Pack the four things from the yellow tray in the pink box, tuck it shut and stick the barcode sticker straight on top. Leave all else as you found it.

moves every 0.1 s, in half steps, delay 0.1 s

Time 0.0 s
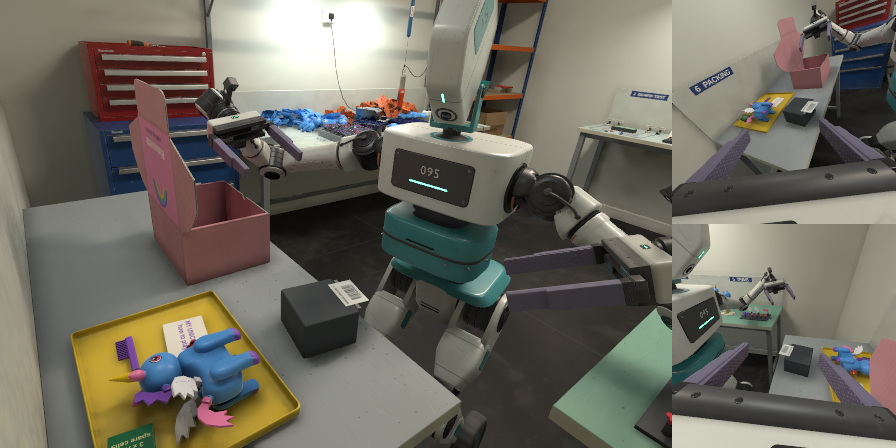C525 R473563458566533433426511433128e460590550 L564572366413539530539517591128e661596386

hold
R500496500 L500496500
R500486500e500486500 L500486500e500486500
R500474500e501472502 L500474500e500472500
R500462500e500462500 L500462500e500462500
R500454500e499458496 L500454500e499456498
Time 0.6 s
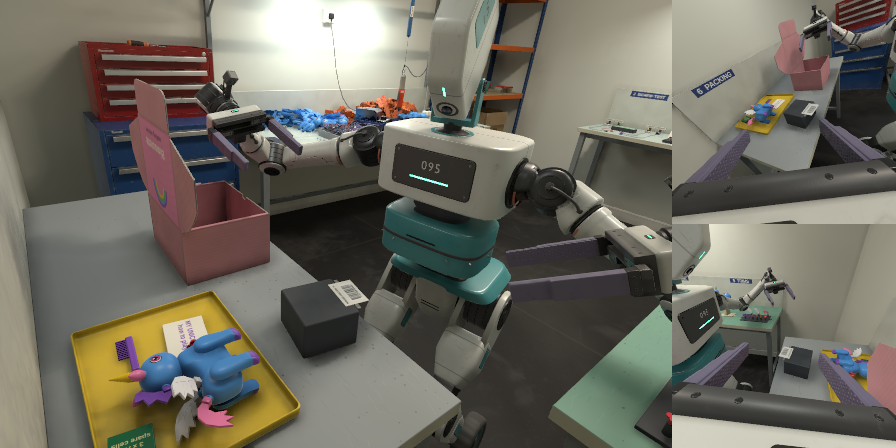C525 R473558458566533433426511433128e460586550 L564568366413539530539517591128e661592386

R500450500e499456496 L500450500e499452498
R500452500e499456498 L500452500e499454498
R500458500e500458500 L500458500e500458500
R500460500e501458502 L500460500e500460500
R500460500e501460502 L500460500e500460500
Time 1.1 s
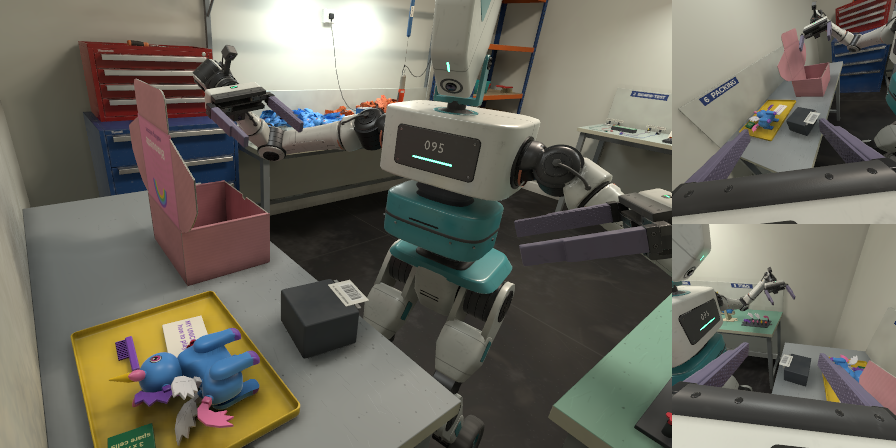C525 R473546458566533433426511433128e459574550 L564556366413539530539516591128e661580386

R500460500e500460500 L500460500e500460500
R500460500e500460500 L500460500e500460500
R500462500e500460500 L500460500e500462500
R500462500e500462500 L500462500e500462500
R500462500e500462500 L500462500e500462500
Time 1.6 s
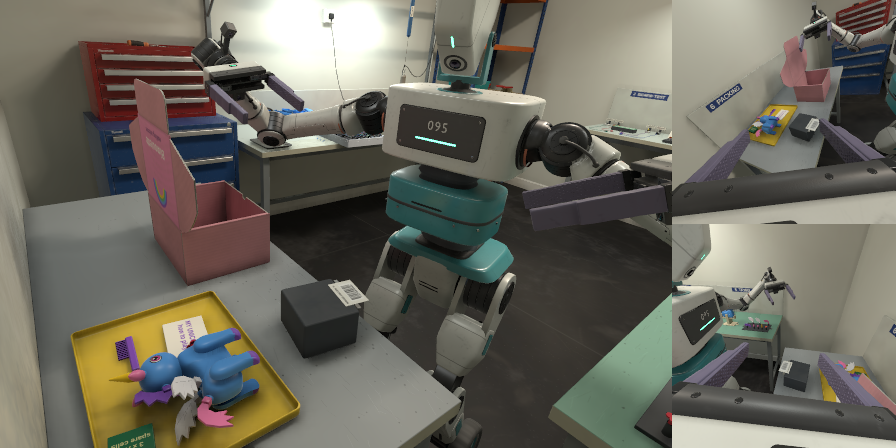C525 R473535458566533433426511433128e459563550 L564544366413539530539517591128e661568386

R500462500e500462500 L500462500e500462500
R500468500e501464504 L500468500e501466502
R500480500e504470507 L500480500e502474506
R500492500
hold
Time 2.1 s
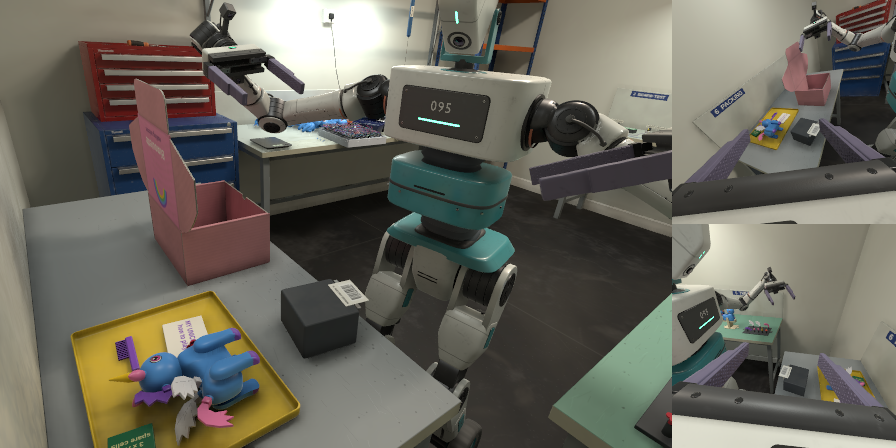C525 R473526458566533433426511433128e460553550 L564535366413539530539517591128e662559386

hold
hold
R500498500
B499500499
B493500496
L500498500 B482500490
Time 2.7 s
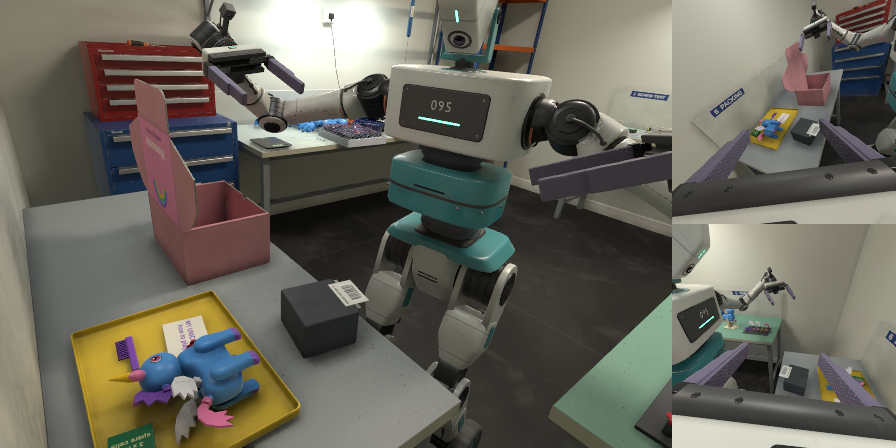C525 R473526458566533433426512433128e460553551 L564536366413539530539516591128e662559387

B469500483
B458501477
L501498504 B450501473
B443502469
R501500502 B439502466
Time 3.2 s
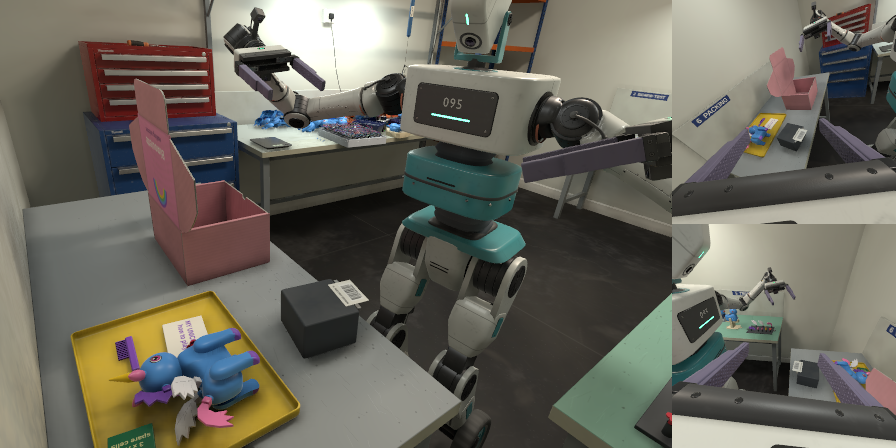C525 R483526479561533428422512439128e477553572 L567535381415539536545516588128e666559395

B437502465
B437502465
B440502467
B446502470
R499500498 B453501474
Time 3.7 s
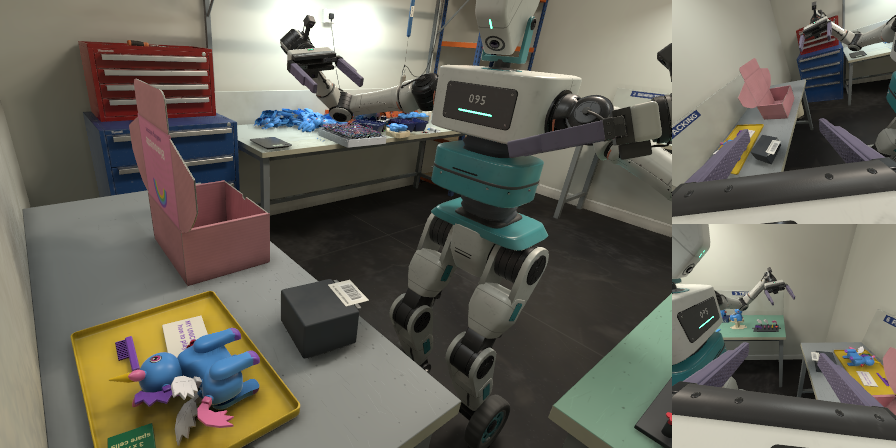C525 R508526521550533420414511451128e512553610 L578535411421539548557517580128e676559409

B462501478
B473501484
B485500491
L499502496 B496500496
R497502497 B504500492
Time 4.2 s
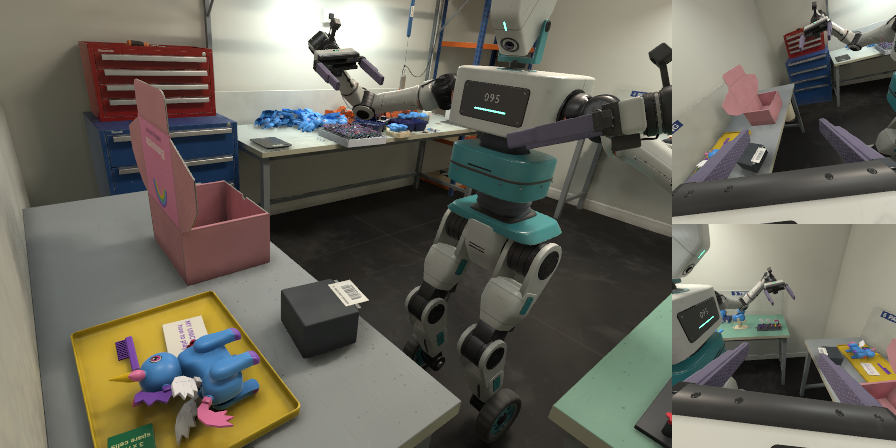C525 R521526537545533417411511456128e534553629 L584535423425539553562517577128e683559416

B509500480
R498500501 L498500501 B512499467
L496500501 B515499455
R499500502 L496500501 B519499446
B522499438
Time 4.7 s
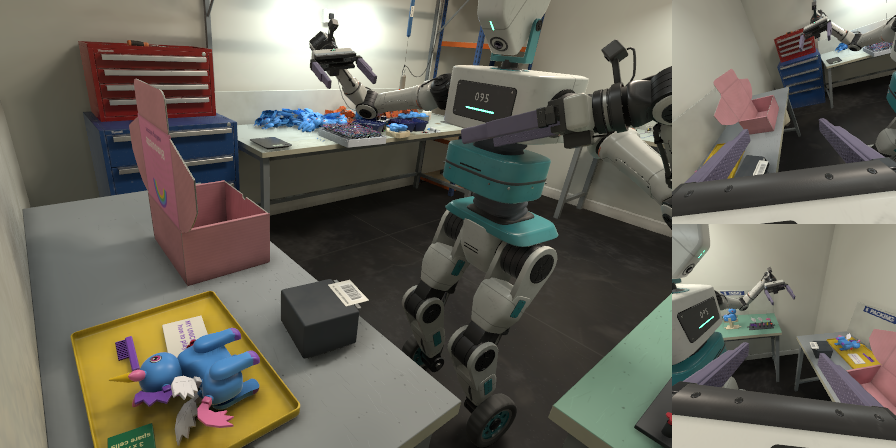C525 R515526548535533412406511467128e538553636 L564535427431539561571517569128e666559410

L498500501 B524499432
R501500502 B525498428
B526498425
B526498425
B526498427
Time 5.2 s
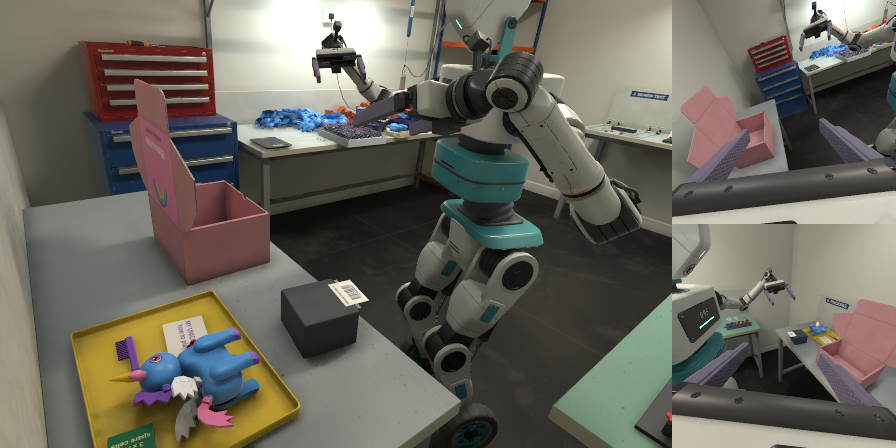C525 R509526575510533406401511494128e554553654 L523535446451539578587516547128e617559402

L500500500 B525498431
B523499436
B520499443
B516499453
B513499463
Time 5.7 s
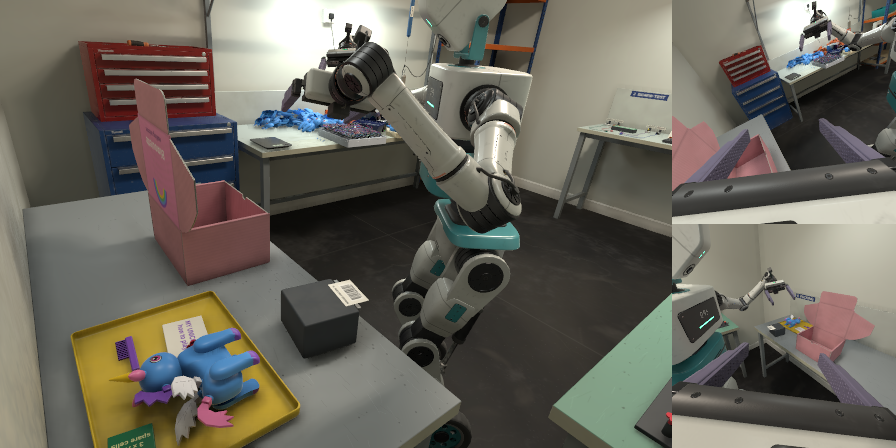C525 R509526601486533407402511518128e574553666 L491536472471539587596516524128e570559406

B509500475
R499500498 L501500498 B505500487
R499500496 L503500495 B503500500
B508500513
B518501527
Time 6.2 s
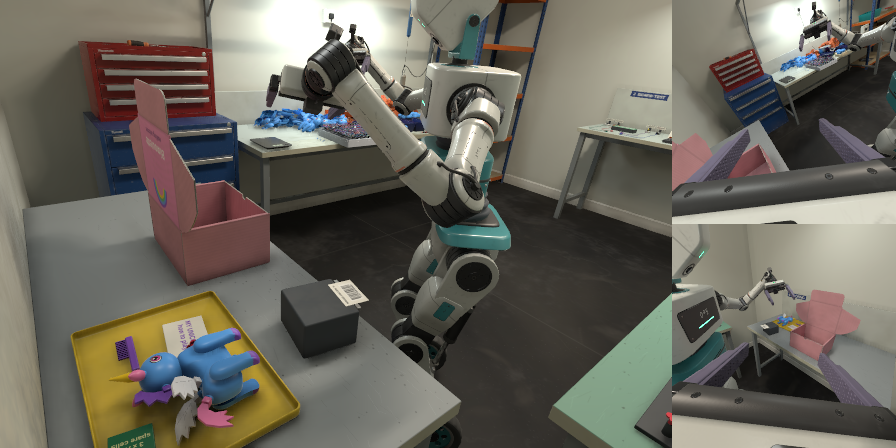C525 R509526607481533408403511524128e579553669 L484535479476539589597517519128e555559410

L495502497 B528501539
R495502497 B536501551
R497500497 L499500498 B543502560
B548503567
L499502498 B550503571
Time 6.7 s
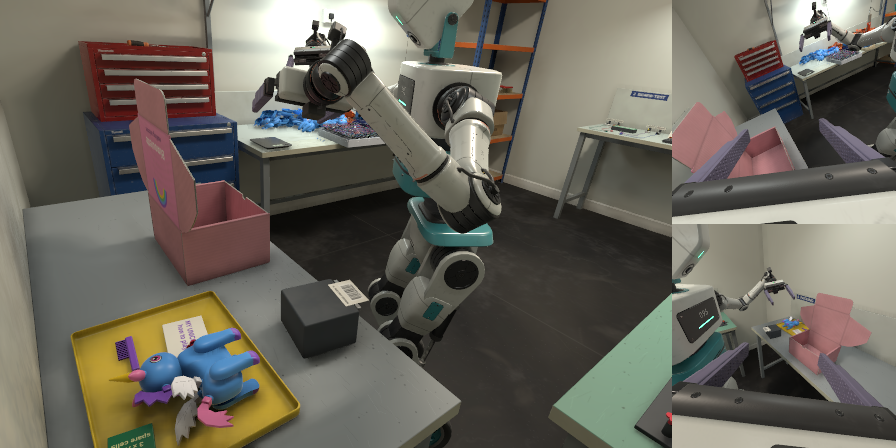C525 R479526589499533406401511505128e541553664 L478535459460539583592517536128e560559405

B550504572
B549504571
B547503567
B542502560
B535502551
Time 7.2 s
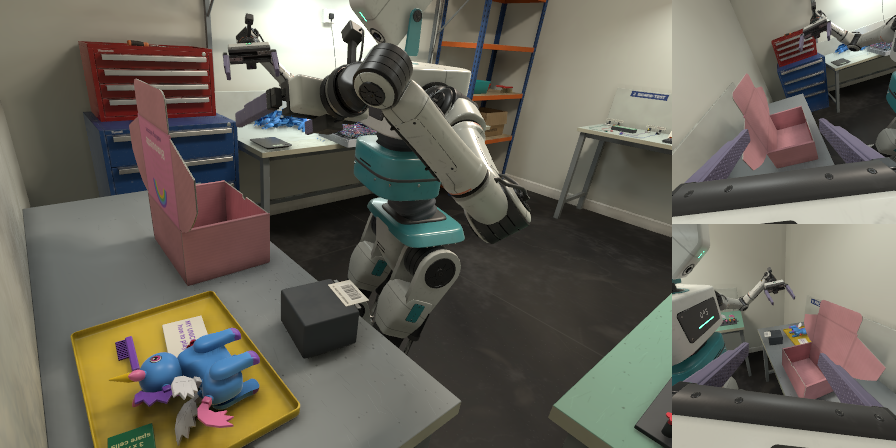C525 R442526553524533409403512478128e481553642 L476535427439539569579517560128e570559398

B527501540
B519501528
R501500504 L499498502 B509500514
R502500506
L501498504
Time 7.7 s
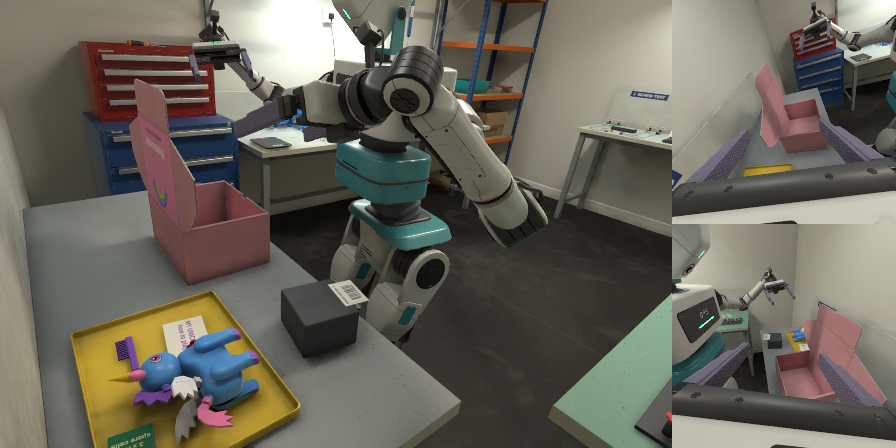C525 R430526535535533412406512467128e454553625 L477536414432539562571516568128e575559395

hold
hold
hold
hold
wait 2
R480508489509502503460 L490496495500494494460
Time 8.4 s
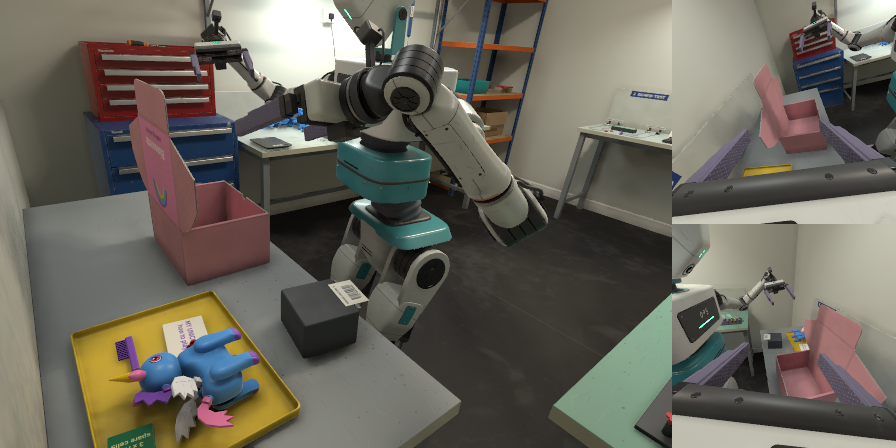C525 R430526536534533412406511468128e455553626 L478535415432539562571517568128e575559396

R460518479518506505460 L480492489500486487460
R441526470525508507460 L473490485501480481460
R431532465532510509500 L470490482501478477460
R426534462535512512460 L471492480501476475460
R424534462535512512460 L472498477501476475468
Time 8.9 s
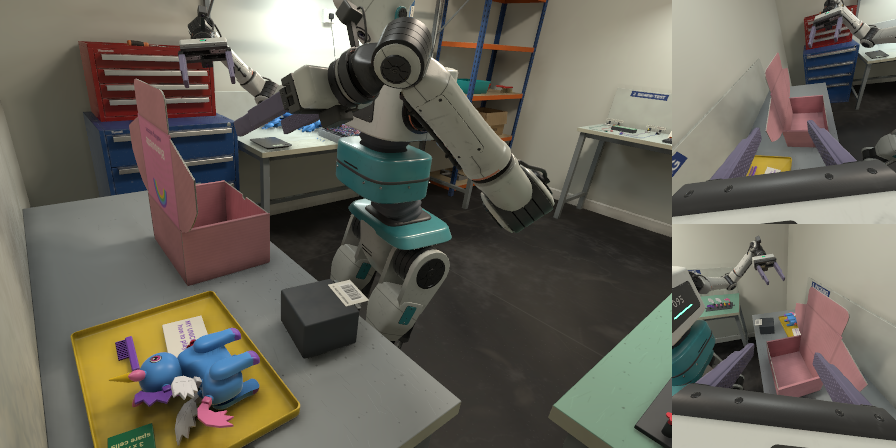C525 R420530531529548417404512473109e446547616 L473534413430547554565508576086e573550393

R424532464533512513470 L475500478501476475500
R424532462533512513500e470452434 L477504478501476475500
R424532464535510512500e474440435 L480508477503478474500
R423532467535510512500 L484514474503478474500
R423532465533512513500 L487520472502478472500
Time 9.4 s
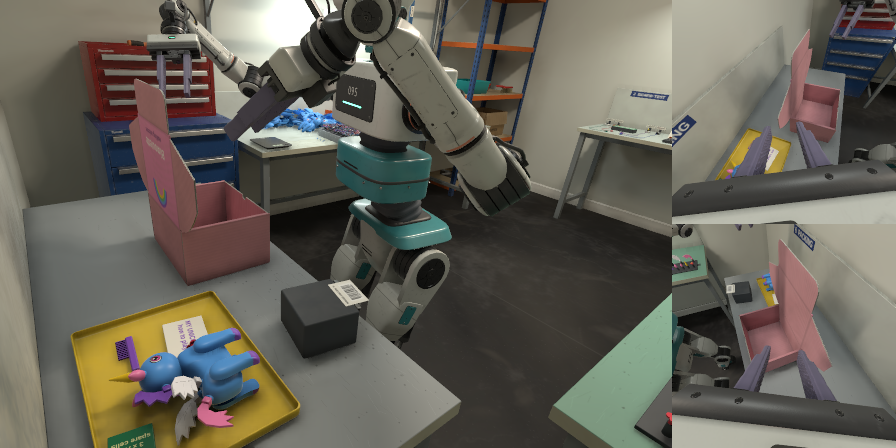C525 R398540520514577438401508487050e437534597 L465534406435565539545492589046e561544391

R424530464533512511500 L489526472502480472500
R435526472528510510500 L493534469502480472500
R452520479522508510500 L497540463502480472500
R474512489512504507500 L500548460500478473500e488490502
R491504497 L503556455501478475500e496486499
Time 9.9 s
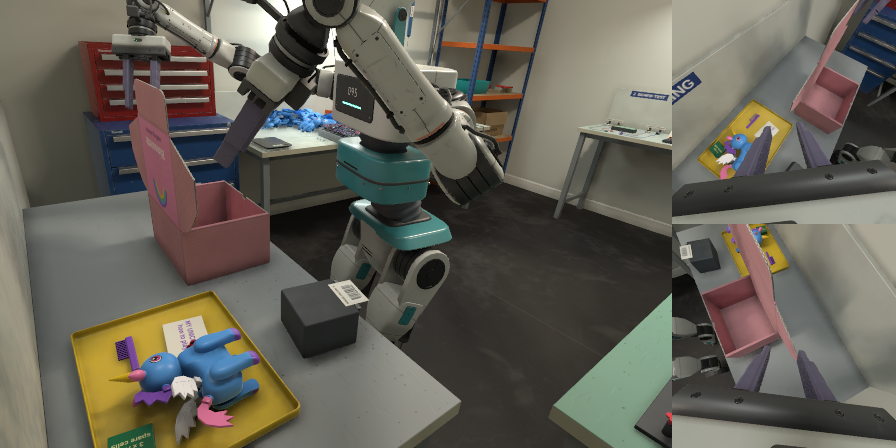C525 R380548512502592461400501497050e435520574 L463542397448581529522480595046e551540391

L508564450499476475500e502494499
L510572445497474476500e500502500
L512580444493474477500
L514584443492474480500
L517586445492472481500
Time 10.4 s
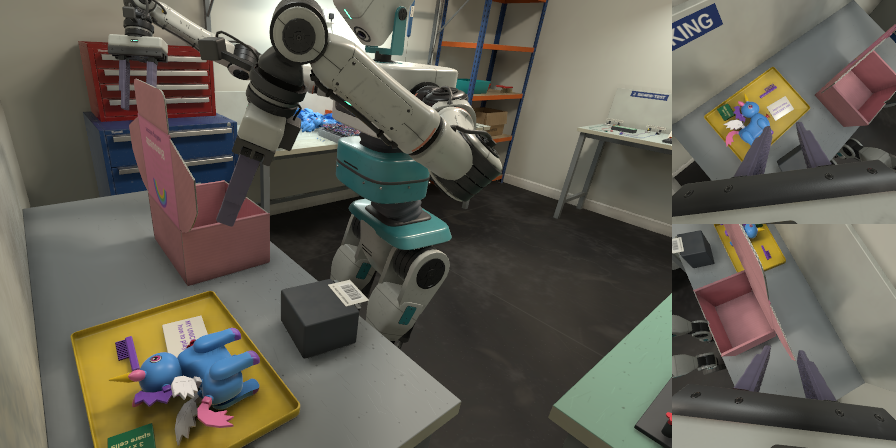C525 R379548512501593463400500498050e435519572 L465561383464592517494480598046e550539391

L517588447492472481500
L520590450492472480500
L522592454492472480500
L521594458490472482500
L521590465492474481500
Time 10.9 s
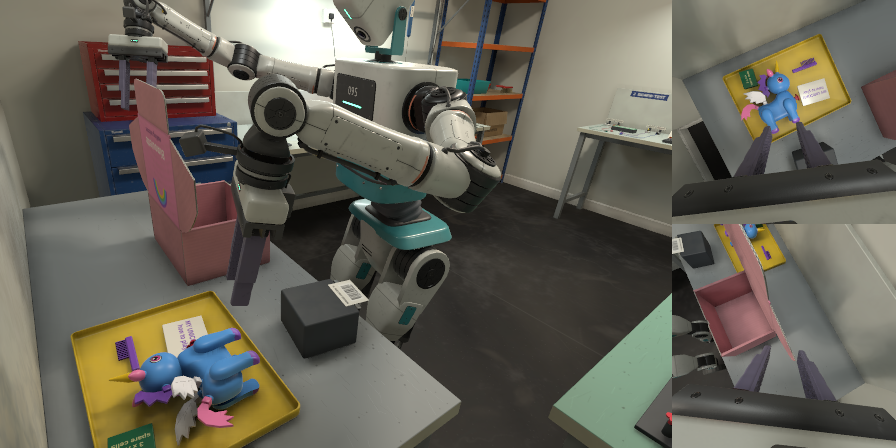C525 R379548512501593463400500498050e435519572 L470586369480598503465490593046e551544392

L516572476495478485500
L509550487497484489500
L505528494496492495500
L501514498
L502504499500500500500
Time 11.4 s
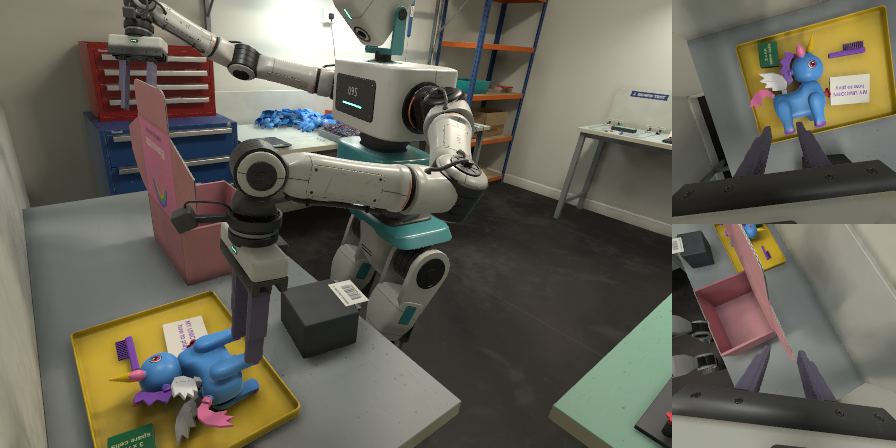C525 R379548512501593463400500498050e435519572 L474603363492600496449500586046e548548393

L500500500
L498498501500500500500
hold
L501502502500498500500
L500512508500494500500
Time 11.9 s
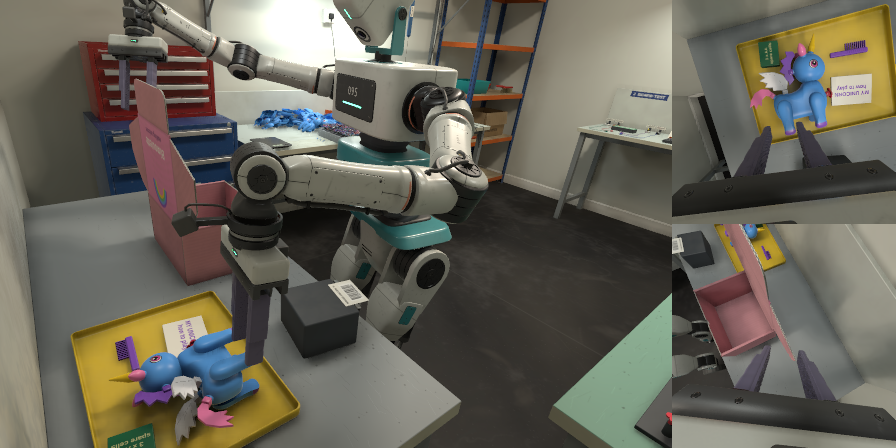C525 R379548512501593463400500498050e435519572 L474604363492600495449500586046e548549393

L501526516500488500500
L500542515500488500500
L498552509500492500500
L499558504
L501556502
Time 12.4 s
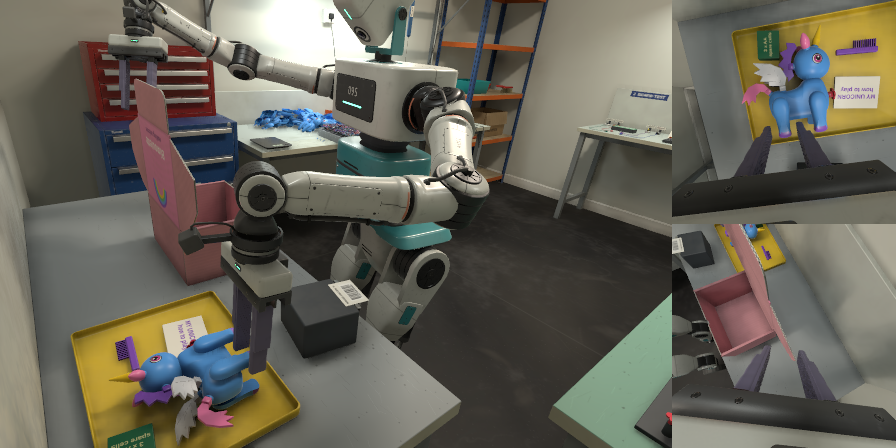C525 R379548512501593463400500498050e435519572 L474613366493600495442500581046e549552393

L500546500
L500534500
L500524500
L501518502
L500508500
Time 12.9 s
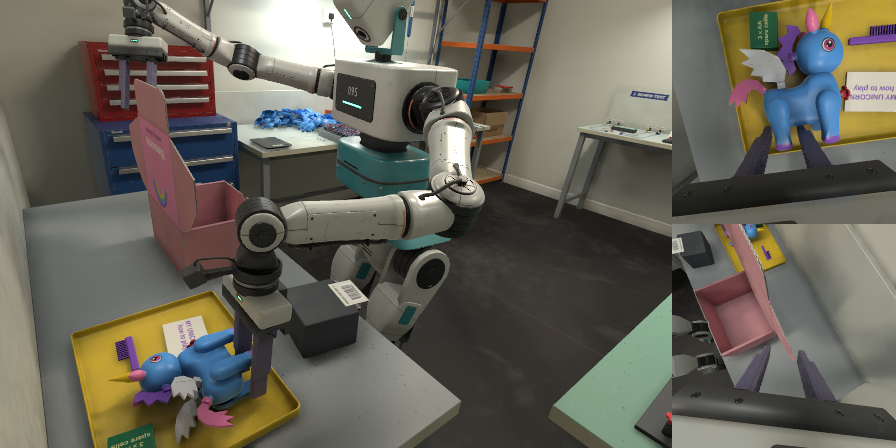C525 R379548511501593463400500498050e435519572 L474624366493600495441500581046e549556395

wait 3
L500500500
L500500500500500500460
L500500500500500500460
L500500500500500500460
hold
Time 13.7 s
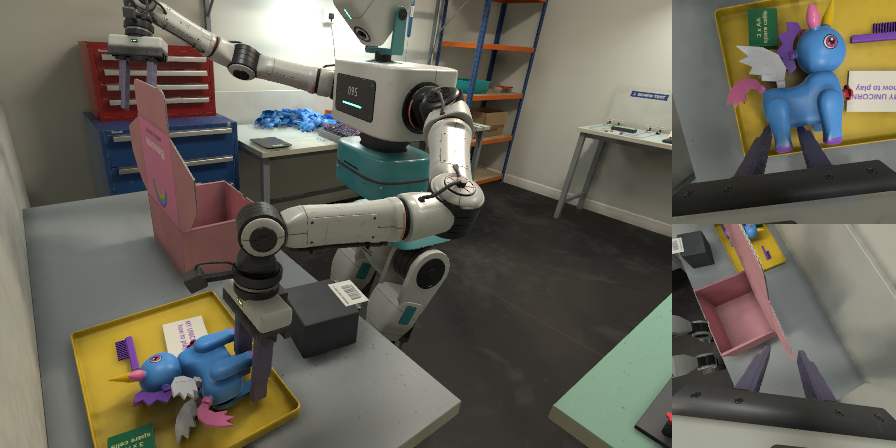C525 R379548512501593463400500498050e435519572 L474626366493600495441500581046e549556395

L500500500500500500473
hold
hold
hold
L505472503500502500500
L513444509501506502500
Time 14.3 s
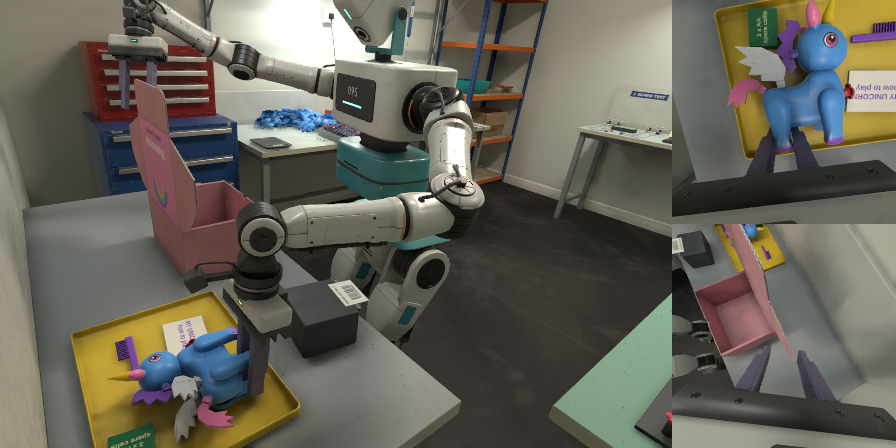C525 R379548512501593463400500498050e435519572 L474626366493600495442500581026e549556395

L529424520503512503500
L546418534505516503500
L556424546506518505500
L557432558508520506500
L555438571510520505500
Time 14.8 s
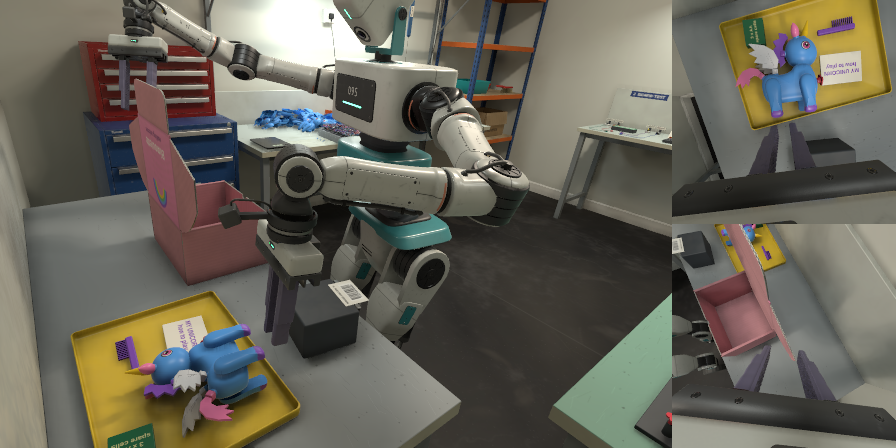C525 R379548511501593463400500498050e435519572 L483606373489599497452497587021e563548391

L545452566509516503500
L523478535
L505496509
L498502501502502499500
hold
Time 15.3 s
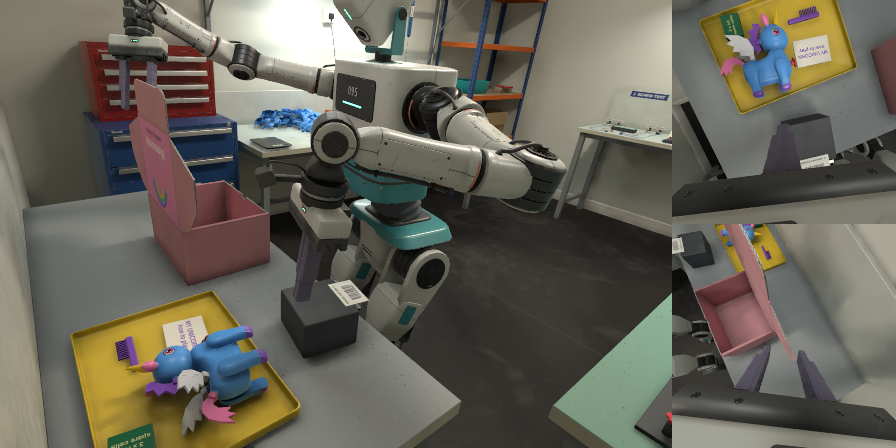C525 R379548511501593463400500498050e435519572 L492596385486599503462492592000e575542391

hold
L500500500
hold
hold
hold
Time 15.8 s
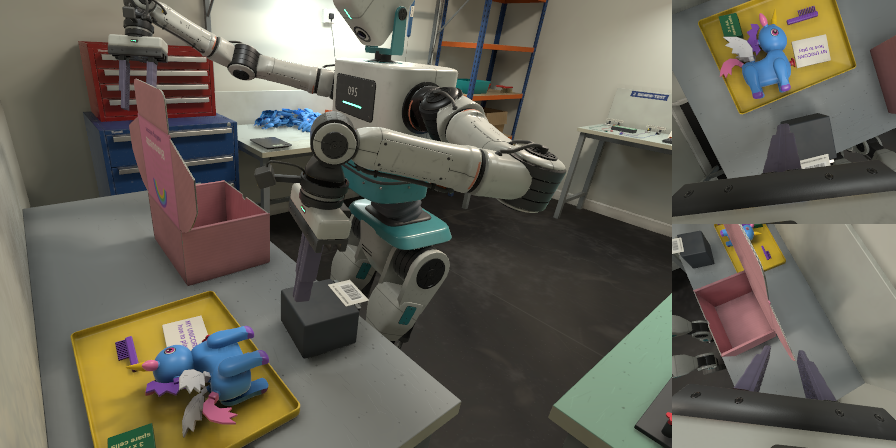C525 R379548512501593463400500498050e435519572 L492596385486599504462491592000e575542391

L480510475498494499540
L460522450496490495540
L453526441496488493540
L455524442492490494534
L461522447492492494500
